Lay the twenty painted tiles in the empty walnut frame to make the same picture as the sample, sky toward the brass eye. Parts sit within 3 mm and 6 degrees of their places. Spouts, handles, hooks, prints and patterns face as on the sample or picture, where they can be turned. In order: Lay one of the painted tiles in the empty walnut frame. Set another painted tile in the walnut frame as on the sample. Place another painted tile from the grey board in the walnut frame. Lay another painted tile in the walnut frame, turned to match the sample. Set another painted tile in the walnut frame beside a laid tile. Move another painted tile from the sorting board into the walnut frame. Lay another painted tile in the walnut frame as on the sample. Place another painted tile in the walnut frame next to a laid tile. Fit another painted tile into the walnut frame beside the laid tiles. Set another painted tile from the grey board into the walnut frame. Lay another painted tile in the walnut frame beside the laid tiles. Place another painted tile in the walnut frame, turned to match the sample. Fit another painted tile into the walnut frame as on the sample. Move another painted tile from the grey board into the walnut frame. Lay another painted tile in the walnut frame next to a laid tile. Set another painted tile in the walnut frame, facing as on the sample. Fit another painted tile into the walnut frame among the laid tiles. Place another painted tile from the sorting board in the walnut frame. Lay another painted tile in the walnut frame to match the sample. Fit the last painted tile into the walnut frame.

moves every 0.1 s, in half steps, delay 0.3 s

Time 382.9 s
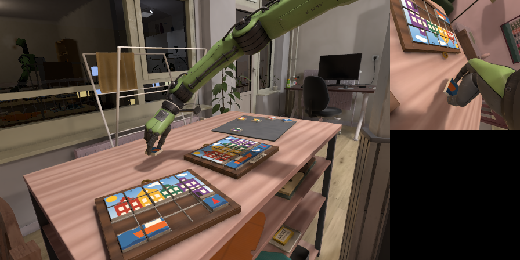C516 R461565425465592517455500411025t515519624i515574625m506545563r490542556e542478425

hold
hold
R491498491500504502500
R478496478500510504500
R463496459501520508500
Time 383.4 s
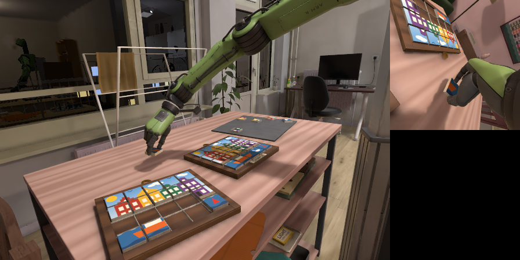C516 R461565426466592517455500411025t515519624i515574625m506545563r490542556e543478425

R452496445501528514500
R451494439499532516500
R457492439499534516500
R468494442497536516500
R478494443497536516500
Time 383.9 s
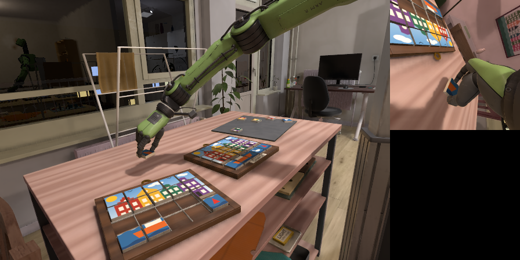C516 R453564417462590523441496419025t515519624i515574625m506545563r490542556e540477422

R488496447497536514500t500510499i501488498r499501499
R496494448497536512500
R504494452497538512500
R513496453497538510500
R519496454495538508500
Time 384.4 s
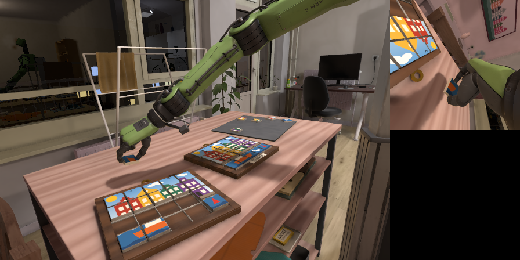C516 R446562403460585534420485442025t515519624i515574625m506545563r490543556e540480419

R525496456494538506500
R529496458494538504500
R531496458494538500500
R533496459494538498500
R533498461492538499500
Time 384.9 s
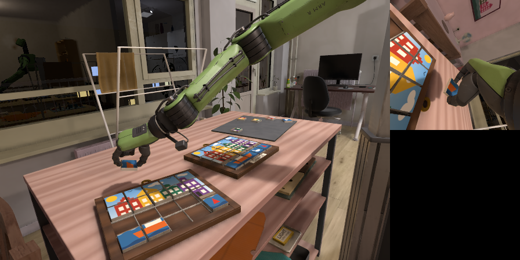C516 R451562391467584543406477474026t515519624i515573625m506545563r489543555e541488413

R535500463492538497500
R535500461492536495500
R533500461491536493500
R531500464491538493500
R531500464491538493500
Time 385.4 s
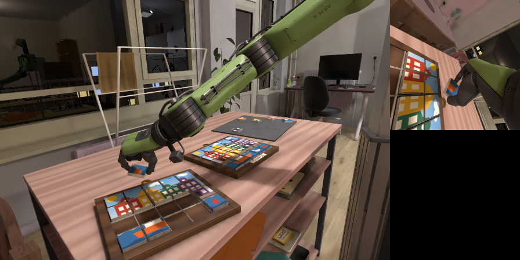C516 R461561380485588545403478510026t515518624i515573625m506545563r489543555e543497403

R531502464491536493500
R531502464489536493500
R531502462489536491500
R529502460491536491500
R529504460491536491500
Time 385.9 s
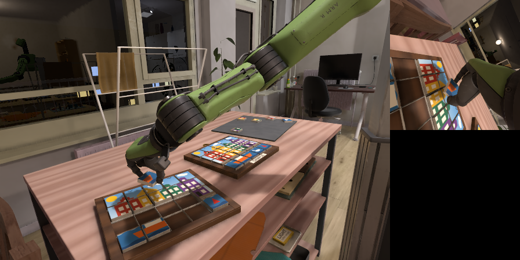C516 R471562369507592538412488546026t515518624i515573625m506545563r489543555e543502388

R533504457491538491500
R535504453491538491500
R537504451493534490500
R537504451493532492500t500512498i501490498
R529504462496524494500
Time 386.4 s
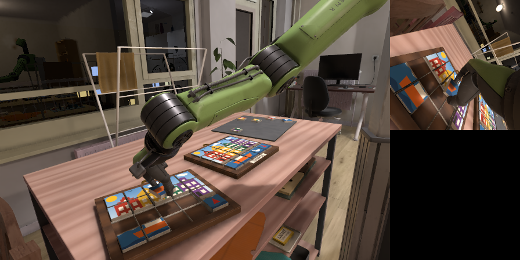C516 R479563358524594526430498572026t515519624i515573625m506545563r489543555e542502371

R520502474498516496500
R509500487
R504500496500502498500
hold
R500500500500500500500
